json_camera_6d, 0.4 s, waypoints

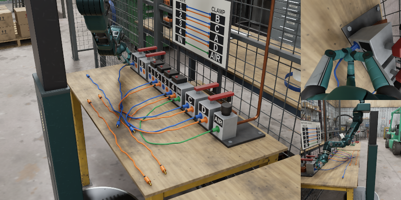R -130 -226 2113, 49 65 59, 77 0 -64, 2, tips 0 -6 150, -10 -6 133, -9 5 151. Base. Camera 1605, -2 -90 -44
{"arm": {"position": [-0.130, -0.226, 2.113], "rotation": [0.416, -0.763, 0.496, 0.769, 0.004, -0.639], "gripper": 0.002, "thumb": [0.000, -0.006, 0.150], "index": [-0.010, -0.006, 0.133], "middle": [-0.009, 0.005, 0.151]}, "base": [0.000, 0.000, 0.000]}

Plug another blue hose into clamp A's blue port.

{"arm": {"position": [-0.132, -0.225, 2.113], "rotation": [0.414, -0.762, 0.498, 0.770, 0.002, -0.638], "gripper": 0.013, "thumb": [0.000, -0.022, 0.151], "index": [-0.009, -0.005, 0.134], "middle": [-0.016, 0.009, 0.150]}, "base": [0.000, 0.000, 0.001]}
